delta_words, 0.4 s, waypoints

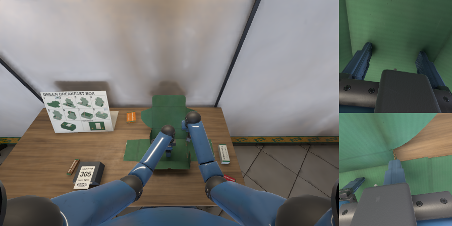R 119 773 470, 0 96 29, 100 0 0, 0. L -7 866 377, 0 100 0, 0 0 -100, 83. Base. Camera 881, 0 79 62, 100 0 0

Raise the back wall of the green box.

R down 12 near 37 tipaway 2 open 1 L down 10 near 1 tipaway 0 open 1 B500500500
